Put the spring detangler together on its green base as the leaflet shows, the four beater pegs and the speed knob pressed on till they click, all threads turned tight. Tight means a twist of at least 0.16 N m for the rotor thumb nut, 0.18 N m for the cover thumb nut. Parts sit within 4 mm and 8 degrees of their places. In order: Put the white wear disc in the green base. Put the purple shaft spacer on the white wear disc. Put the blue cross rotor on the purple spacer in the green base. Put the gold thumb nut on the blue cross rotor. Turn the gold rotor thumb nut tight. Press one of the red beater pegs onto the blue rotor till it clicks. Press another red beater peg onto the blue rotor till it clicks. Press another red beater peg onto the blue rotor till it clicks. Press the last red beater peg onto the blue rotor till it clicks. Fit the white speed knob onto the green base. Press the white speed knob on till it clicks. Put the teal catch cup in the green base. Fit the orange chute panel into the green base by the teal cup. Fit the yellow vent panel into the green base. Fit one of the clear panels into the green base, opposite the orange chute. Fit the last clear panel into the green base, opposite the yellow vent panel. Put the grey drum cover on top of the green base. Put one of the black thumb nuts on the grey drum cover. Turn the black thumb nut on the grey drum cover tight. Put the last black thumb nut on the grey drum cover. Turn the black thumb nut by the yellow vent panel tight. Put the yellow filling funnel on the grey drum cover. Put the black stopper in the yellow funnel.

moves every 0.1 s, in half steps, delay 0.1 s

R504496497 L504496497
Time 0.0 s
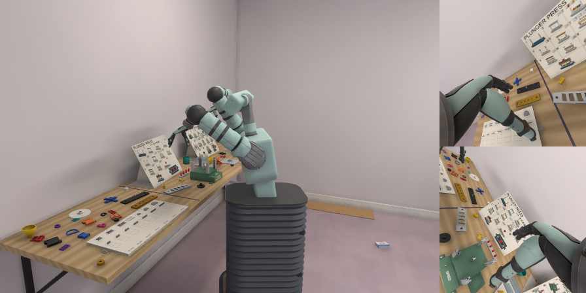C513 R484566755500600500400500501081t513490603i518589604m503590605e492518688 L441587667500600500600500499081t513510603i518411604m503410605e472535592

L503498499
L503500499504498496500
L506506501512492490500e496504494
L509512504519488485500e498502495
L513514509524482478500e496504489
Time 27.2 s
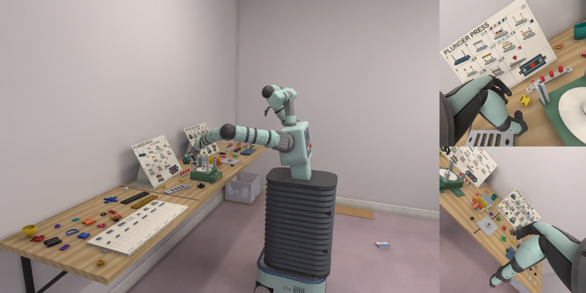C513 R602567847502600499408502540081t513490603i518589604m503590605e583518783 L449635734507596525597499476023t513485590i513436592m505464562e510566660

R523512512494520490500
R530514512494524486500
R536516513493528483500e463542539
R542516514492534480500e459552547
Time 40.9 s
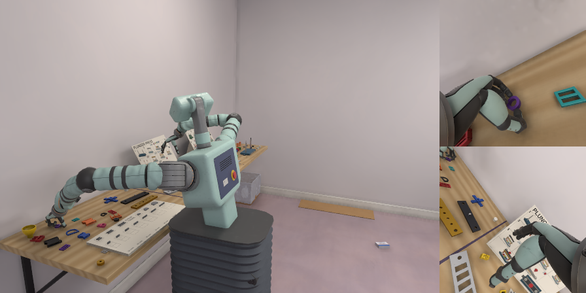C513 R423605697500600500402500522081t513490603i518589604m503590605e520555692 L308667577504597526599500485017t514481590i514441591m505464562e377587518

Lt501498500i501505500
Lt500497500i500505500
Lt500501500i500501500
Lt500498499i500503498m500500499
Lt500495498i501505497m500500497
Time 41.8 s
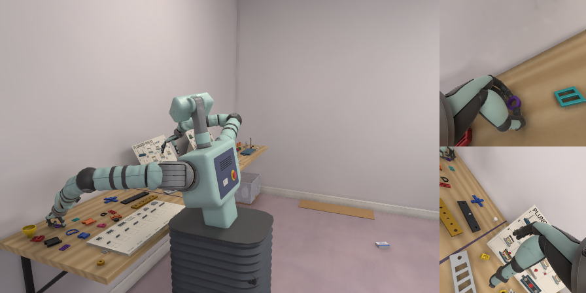C513 R423605697500600500402500522081t513490603i518589604m503590605e520555692 L308667577504597526599500485012t514478590i514445591m506464559e377587518

Li501504499m500500497
hold
Ri499500500m500494500 Lt500499499m500499498
Ri498500500m500472495
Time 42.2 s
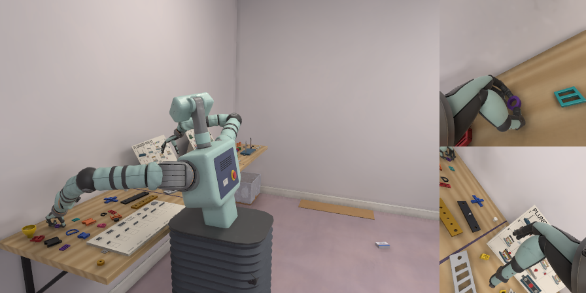C513 R423605697500600500402500522081t513490603i518589604m503590605e520555692 L308667577504597526599500485012t514478590i515445592m506464556e377587518

Ri496500500m501453477
Ri496500500m501456463
Rm503474466
hold
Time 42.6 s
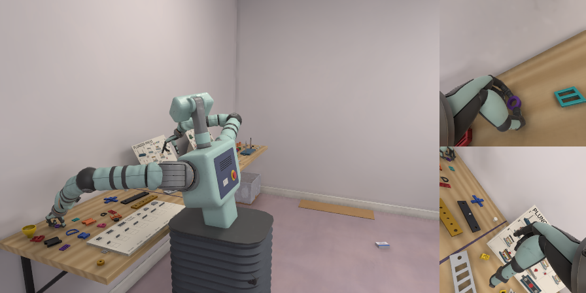C513 R423605697500600500402500522065t513490603i514589604m504545585e520555692 L308667577503597526599500485013t514479590i515445592m506463555e377587518

Rm500498493
Rm500499495
R500498496t500502501i500497501m500500496 L504494497
R484508488t500508501i500492499 L504484497
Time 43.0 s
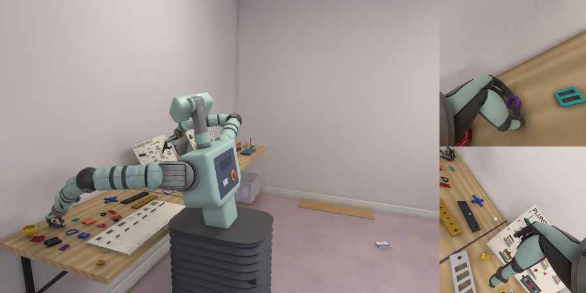C513 R423605697500600500402500522060t513489603i513588604m505536564e520556692 L308666577504597526599500485013t514479590i515445592m506463555e377587518

R466518479500502500500t500511498i500488494 L503468499
R444530470500504500500t500512494i500488489 L503446499
R428540460500504500500i500490487 L504430496
R420544454502504501500i500490492 L512424486i500505498
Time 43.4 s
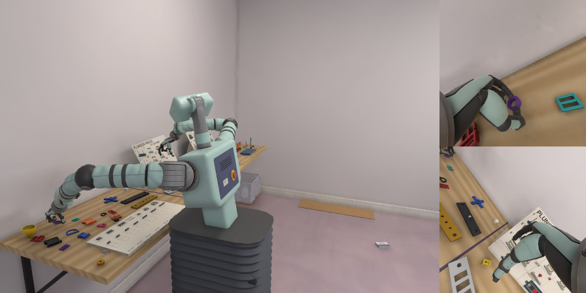C513 R416610693500600500403501523044t512499602i513574600m505537562e512566698 L308660577503597526599501485013t514479590i515445592m506463555e377583516

R415544451502506501500t497498492i500497496 L520424472t500498499
R416544449i500497499 L533432456t501497499i501506498m500500499e513440446
R418546450501504503500t499499488i500498500 L544440439t500496499
R417546452501506503500t499506492i500498500 L553442430501502498500t500495498i501507497m500500498
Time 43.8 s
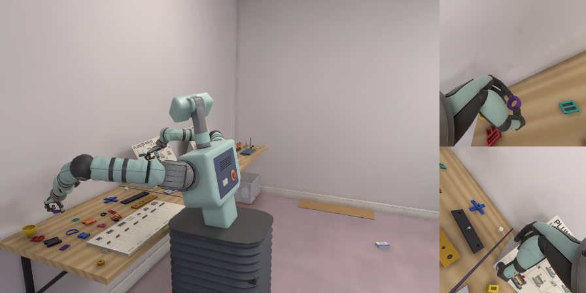C513 R397620683501600500404501526032t514507599i513567592m505537562e490584701 L312645572503597526599501485012t514478590i514445592m506463555e379570506

R417546452t499502499i500497499 L556442423i501508497
R417546452502504501500t500509500i501490497m500500498 L557442421499502497500
R418546455502506501500t500502498i500501500m499500500 L556442423t501495498
R418546455501506503500t500501497i499503501m500500501 L558442424499502497500
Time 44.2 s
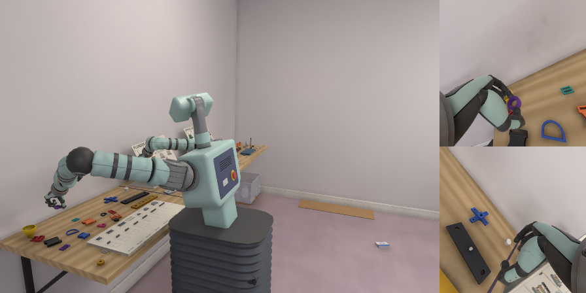C513 R378631673501600500404501530026t513511594i514562591m505537562e469596695 L323632556503597526599501485012t513478591i514445592m506463553e387560486

R418546455501504503500t500499497i499505501m500500501 L558442424
R418546455501504503500t501501499 L556440423499502497500
R421546456501504503500 L556440423
R430540461501504503500t500501500 L558442424499502497500
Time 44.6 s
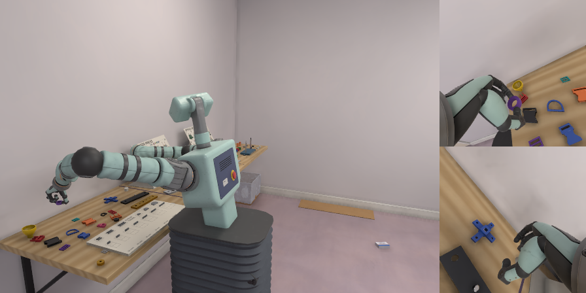C513 R360641663501600499406501533025t513513591i513564591m505537562e451603683 L335620539503597526599501484012t514478591i515445592m506463553e401556468

R440532468501504503500 L554444427
R457524479 L550448435
R473516487501502503500 L543454445498502499500
R487508494 L533464461
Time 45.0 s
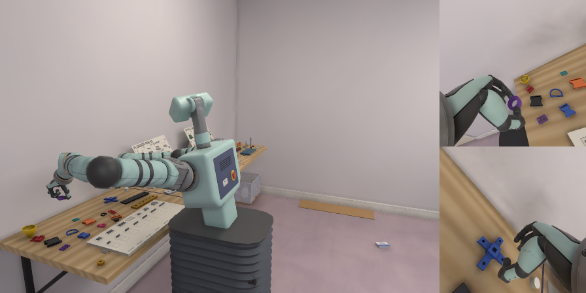C513 R346649656501600500407501536024t513514591i513564591m505537562e440605669 L346608523504597526599501483012t514478591i515446592m506463553e418559453

L522476473499502497500
L511486487
Lt500497498i501505498
Lt500499499i501503499
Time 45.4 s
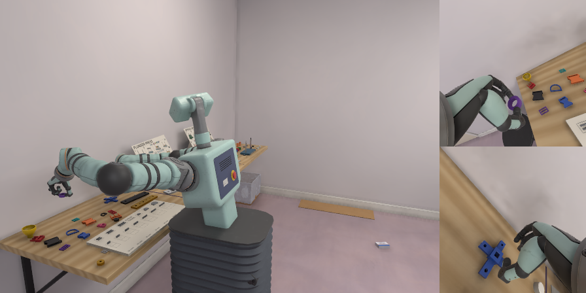C513 R344650654500600500407501536024t513514591i513564591m505537562e438606667 L351603517505597526598500482012t514478591i515446592m506463553e426562449

Lm500500501
L504496500m500500502
hold
R503496504
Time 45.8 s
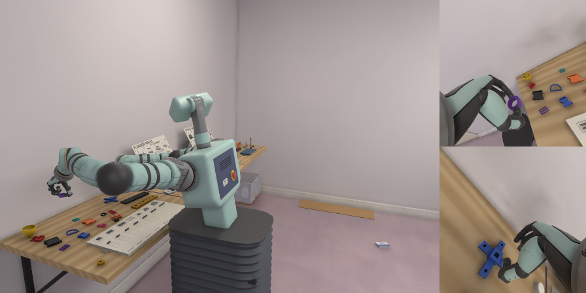C513 R344650655500600500407500536024t513514591i513564591m505537562e438606667 L351603517505597525598500482012t514479591i515445592m506463554e426562449

hold
R504496502
hold
hold
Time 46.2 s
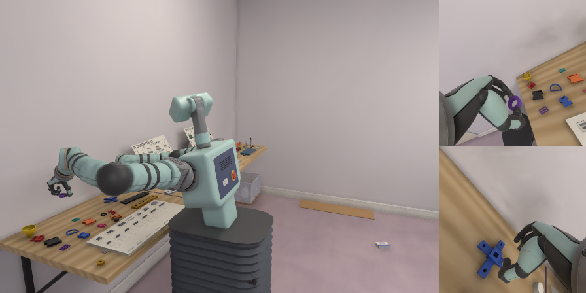C513 R344650655500600500407500536024t513514591i513564591m505537562e438606667 L351603517505597525598500482012t514479591i515445592m506463555e426562449

R503514499
R503534499
R503546499
R503550499
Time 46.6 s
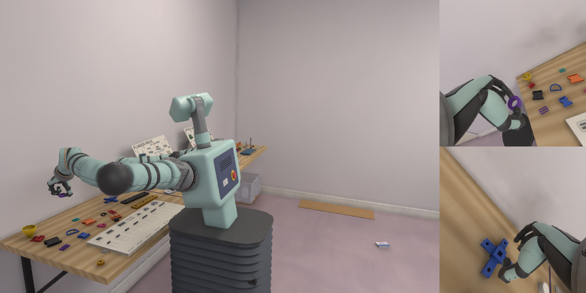C513 R344656655500600500407500536024t513514591i513564591m505537562e438607667 L351603517505597525598500482012t514479591i515445592m506463555e426562449

R503540499501500503500
R504526502
R504512502
hold
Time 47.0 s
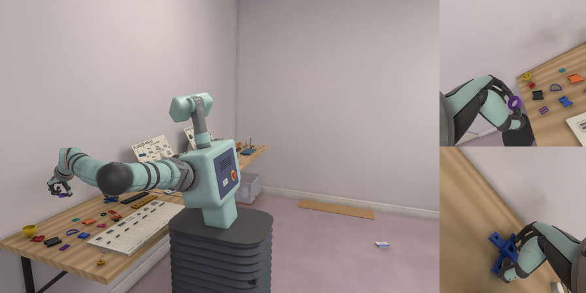C513 R344664655500600500407500536024t513514591i513564591m505537562e439612664 L351603517505597525598500482012t514479591i515445592m506463555e426562449

hold
Rt500502500i500498501
Rt501505500i501495501
hold
Ri501495500
Ri500494500
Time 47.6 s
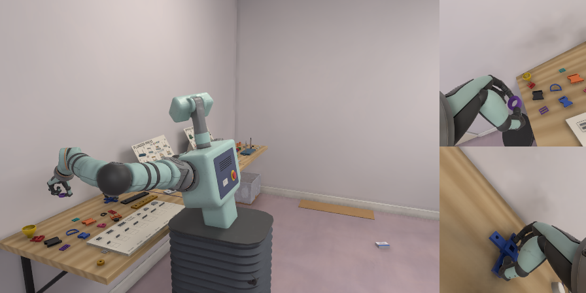C513 R344664655499600500407499536019t514517591i514561592m505537562e439612664 L351603517505597525598500482012t514479591i515445592m506463555e426562449

Rt500501500i500494500
Rt500502500i500495500
Rt500501500i500499499
Rt500503499i501497498m500500499
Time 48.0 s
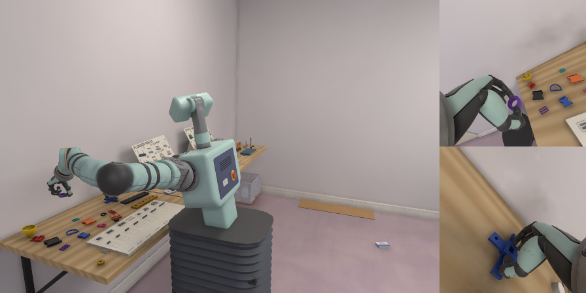C513 R344664655499600500407499536014t514519591i514555592m505536562e439612664 L351603517505597525598500482012t514479591i515445592m506463555e426562449

Rt500506497i501493496m500500497
Rt501508497i502491496
Rm500500497
Rt501508497i502489496m500500497
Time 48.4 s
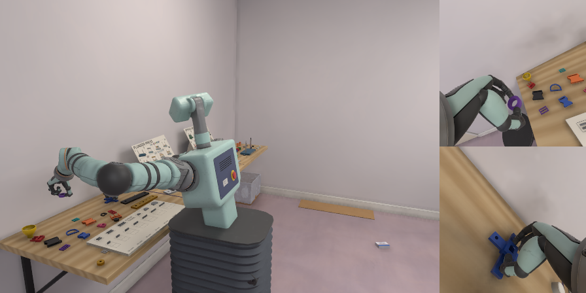C513 R344664655499600500407499536012t514521590i515555592m505537560e439612664 L351603517505597525598500482012t514479591i515445592m506463555e426562449

hold
Rt500508497m500500497
R503494499 L504496504
R503484499 L512500521500506500500
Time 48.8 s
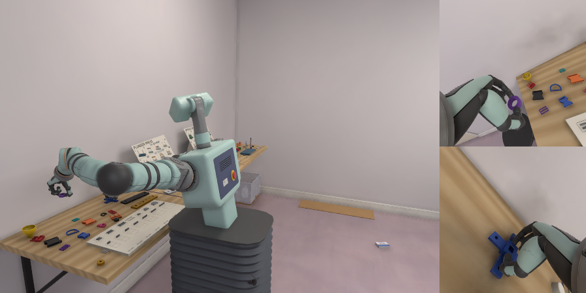C513 R344664655499600500407499536012t515521591i515555592m505537556e439612664 L351603517505597525598500482012t514479591i515445592m506463555e426562449

R504470502m500500498 L521504544500512500500
R504452502e496476509 L531508569499516502500
R504438502e496468513 L540512587500522500500t500498499i500504498
R513432506m500501498 L542514595502524501500
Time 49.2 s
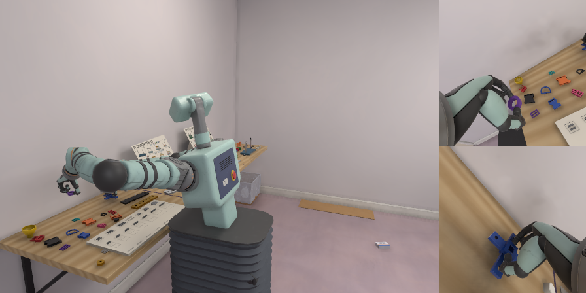C513 R344657655499600500407499536012t515521591i515555592m505537554e439609666 L356605528507597524596500472012t514479591i515445592m506463555e422560451

R523432512 L543514597502524501500i500505498
R538438519 L545512598500524500500t501497498m500500499e442472549
R554448527 L545512598500526500500t500496498i501506498e441466560
R570454535 L545512598502526501500t500495498i501507497m500500498
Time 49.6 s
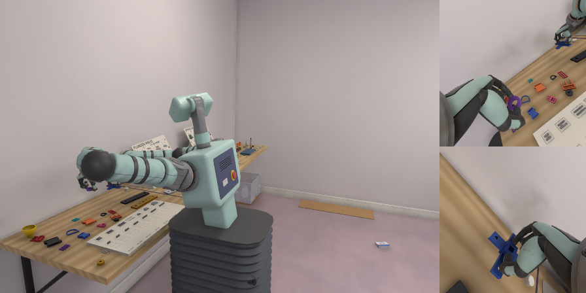C513 R350643658499600501407499536013t515521591i515555592m505538553e442604673 L364609549511597523589500455012t514478591i514445592m506463554e411555459

R580456542 L545514598502524501500
R583454544 L544514600500524500500
R583454544499498497500 L543514597501526498500
R584454542 L543514597503526499500
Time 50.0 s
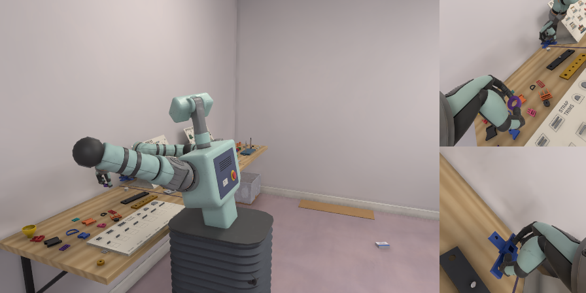C513 R366634666498600501407498536013t515521591i515555592m505538553e455600686 L374613571515597520579500439012t514478591i514445592m506463553e399550475

R584452542499500497500 L543514597502524501500e453492595
R584452542 L543514597502524501500e459496600
R584454542 L542512599502524501500e465502601
R583454544 L541514596502524501500e472510602
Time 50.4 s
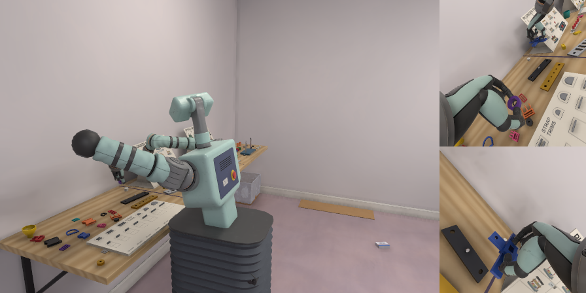C513 R384624675499600500407499536013t515521591i515555592m505538553e472593696 L383617592519597516566500425012t514478591i514445592m506463553e389547495

R583452544 L541514596503526499500e479514601
R582452541 L541514596503524499500
R583454539 L541514594502524501500
R583454539 L537510583504522502500t501493497i501509497
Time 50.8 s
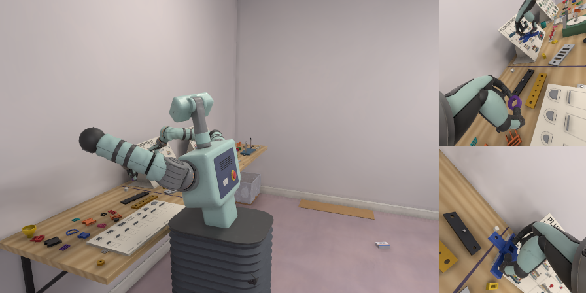C513 R402615685499600500407499536013t515521591i515555592m505538553e492582701 L392621614522597512551499414012t514478591i515446592m506463553e384549518

R579454539 L531508569504518500500
R570456535 L522504551503512499500
R558462527 L513502533502508501500
R544472520 L505500516t501494498i502507497
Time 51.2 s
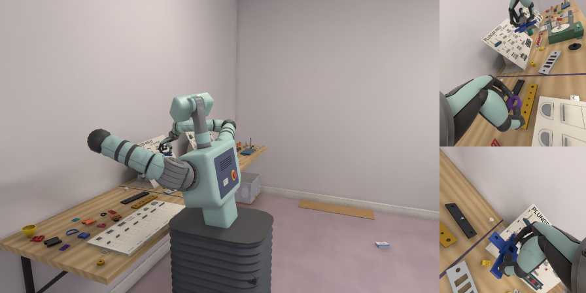C513 R418606693499600500407499536013t515521591i515555592m505538553e512566697 L398623628524597510540500408011t514478591i514446592m506463553e384553533

R530480512 Lt500497498i501505498
R515488505 Lm500500501
hold
Lm500500502
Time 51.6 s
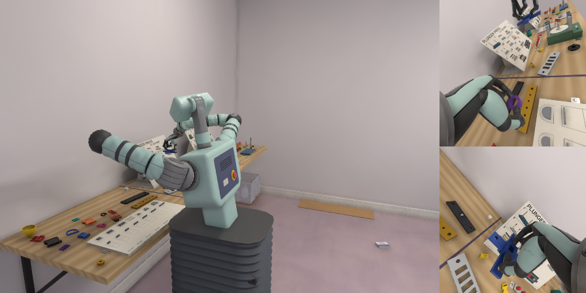C513 R423603696500600500407500536013t515521591i515555592m505538553e519556692 L399623630524597510539500408011t514478591i515446592m506463553e384554535

hold
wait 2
L503496495
R501496494 L501496494
hold
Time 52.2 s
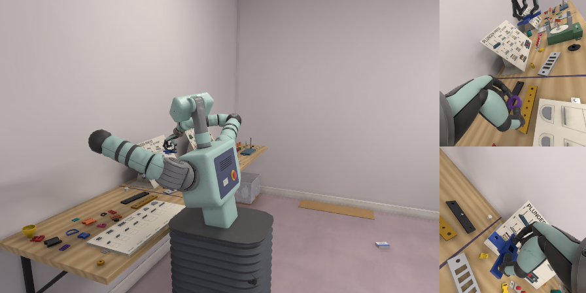C513 R423603696500600500407500536013t515521591i515555592m505538553e519556692 L399623629524597510539500408011t514478591i515445592m506463555e384554535

hold
hold
B500499500
B499495500
B498487500
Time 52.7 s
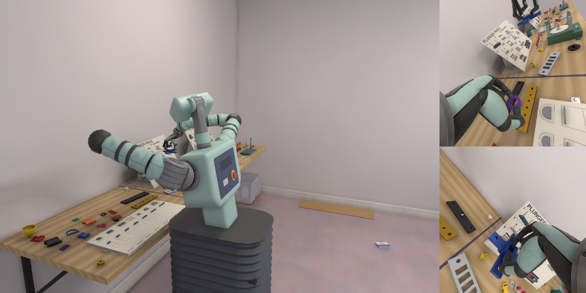C513 R423603696500600500407500536013t515521591i515555592m505538553e519556692 L399623629524597510539500408011t514478591i515445592m506463555e384554535

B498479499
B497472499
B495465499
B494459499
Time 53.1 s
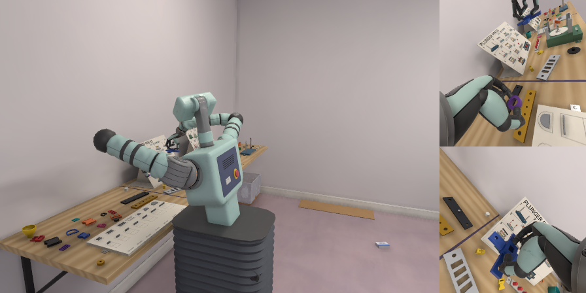C513 R427603703500600500407500536013t515521591i515555592m505538553e524556700 L403623636524597511539501408011t514478591i515445592m506463555e388554543

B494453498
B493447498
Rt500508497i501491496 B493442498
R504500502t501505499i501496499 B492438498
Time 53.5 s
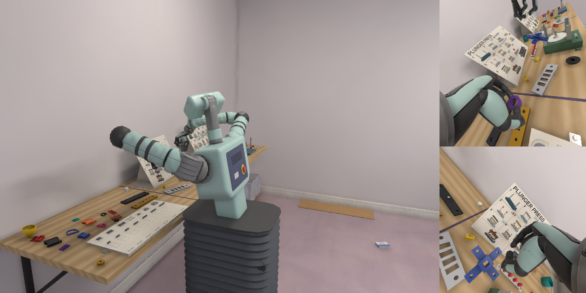C513 R438603721500600500407500536002t515527588i516546588m505538553e535556717 L413623655524597510539501408011t514478591i515445592m506463555e398554561

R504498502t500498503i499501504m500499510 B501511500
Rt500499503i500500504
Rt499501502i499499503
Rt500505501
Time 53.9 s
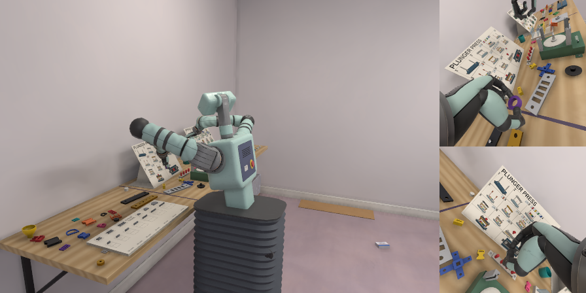C513 R447607736498600496407499536000t515529590i516544591m505536560e536558723 L422623669521597506539497408011t514478591i515445592m506463555e401554560

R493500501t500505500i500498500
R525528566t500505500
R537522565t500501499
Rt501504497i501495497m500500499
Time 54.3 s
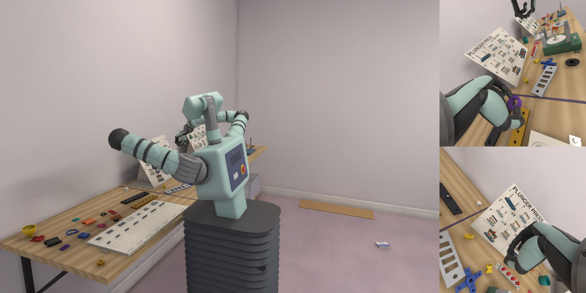C513 R438602721501600501407500537000t515533591i516543592m505536562e536556719 L413623655524596511538501407011t514478591i515445592m506463555e399554564

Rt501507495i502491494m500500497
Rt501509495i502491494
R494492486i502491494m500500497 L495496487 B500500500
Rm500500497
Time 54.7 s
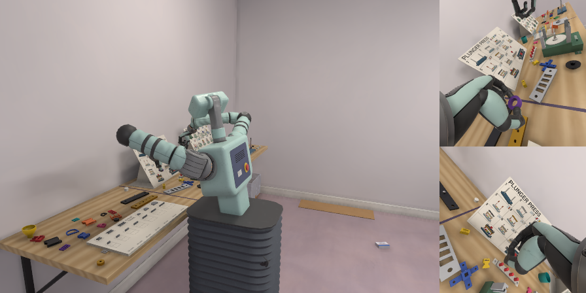C513 R440603724500600500407500536000t515534590i516542591m505537560e536556721 L415623658524597511539501408011t514478591i515445592m506463555e400554564

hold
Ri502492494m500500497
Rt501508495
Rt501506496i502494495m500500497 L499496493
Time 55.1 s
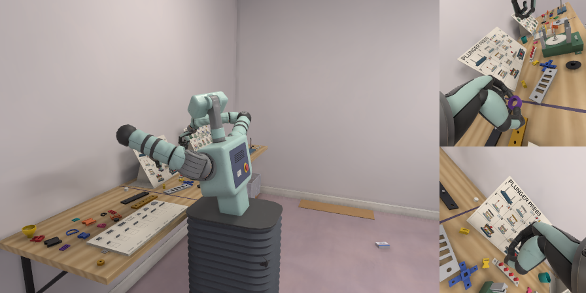C513 R441604726500600500407500537000t515534590i516542592m505537556e537556721 L416623660523597510538500408011t514478591i515445592m506463555e400554565

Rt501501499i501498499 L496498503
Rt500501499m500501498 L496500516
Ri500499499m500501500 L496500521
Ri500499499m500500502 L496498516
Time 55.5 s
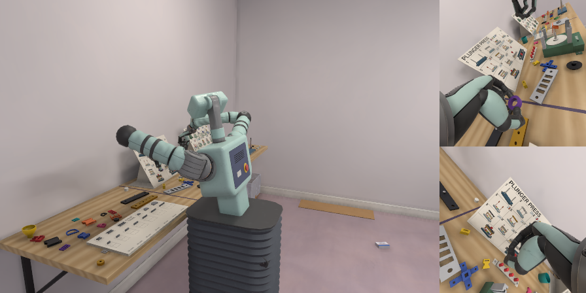C513 R440603725500600500407500536000t515533590i516542591m505537554e537556721 L415623661524597510538500408011t514478591i515445592m506463555e400555567

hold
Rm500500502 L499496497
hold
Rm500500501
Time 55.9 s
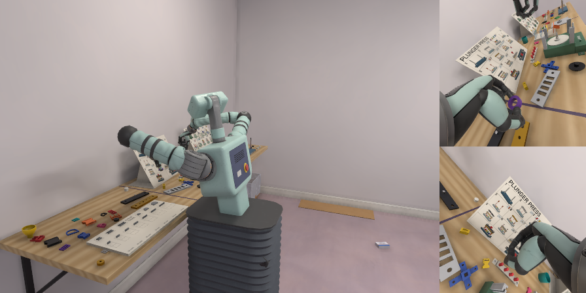C513 R440603726500600500407500536000t514533590i516543591m505537556e537556721 L414623664524597510538500408011t514478591i515445592m506463555e401556568

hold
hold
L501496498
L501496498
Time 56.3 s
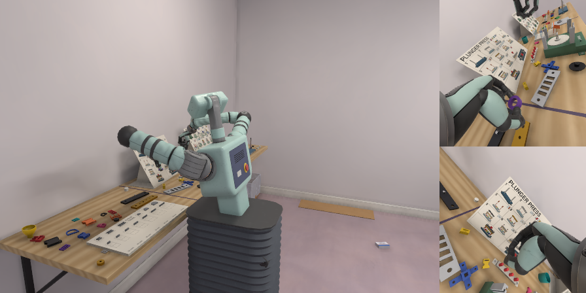C513 R440603726500600500407500536000t514533590i516543591m505537557e537556721 L414623664524597510538500408011t514478591i515445592m506463555e401556568

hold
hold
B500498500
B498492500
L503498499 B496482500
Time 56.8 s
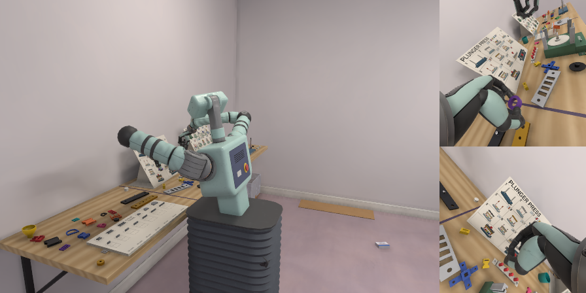C513 R441603726500600500407500536000t514533590i516543591m505537557e537556721 L414623664524597510538500408011t514478591i515445592m506463555e401556569

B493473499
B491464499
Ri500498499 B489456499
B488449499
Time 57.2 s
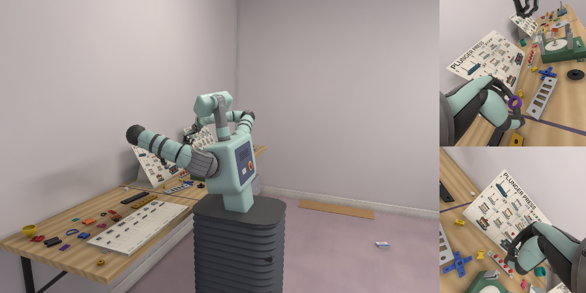C513 R449603737500600500407500537000t514533590i516543591m505537557e544555730 L423623675524597510538501408011t514478591i515445592m506463555e408556578

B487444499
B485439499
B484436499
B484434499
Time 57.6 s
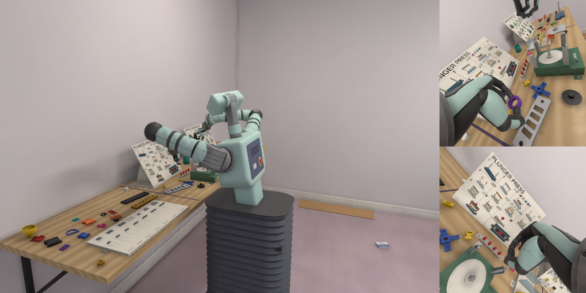C513 R465603758500600500407500537000t514533590i516542591m506537557e559556750 L438623697524597510538500407011t514478591i515445592m506463555e422556599

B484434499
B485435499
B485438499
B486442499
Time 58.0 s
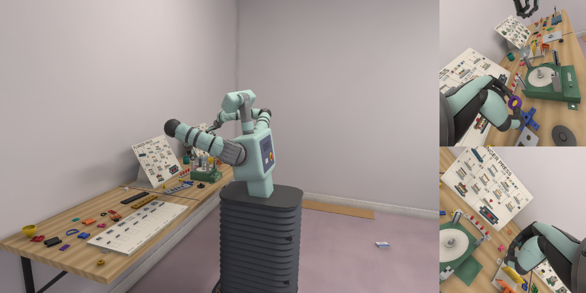C513 R483603783500600500407500537000t514533590i516542591m506537557e577556774 L456623721524597510538500407011t514478591i515445592m506463555e440556623

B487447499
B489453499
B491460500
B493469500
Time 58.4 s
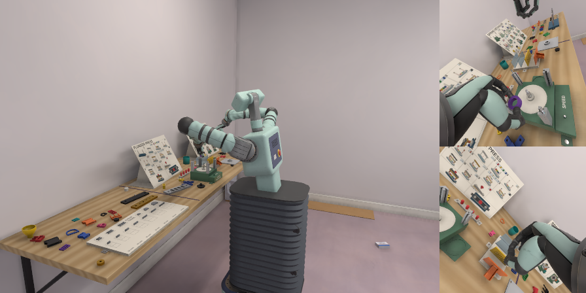C513 R497603801500600500407500537000t514533590i516542591m506537557e592556793 L470623740524597510537500407011t514478591i515445592m506463555e454556642

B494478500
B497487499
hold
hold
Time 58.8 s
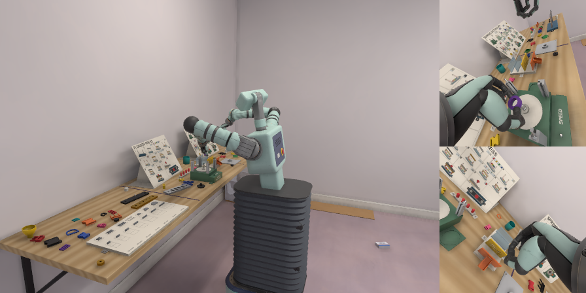C513 R503603808500600500407500538000t514533590i516542591m506537557e598556802 L475623747524597510537500407011t514478591i515445592m506463555e460556651

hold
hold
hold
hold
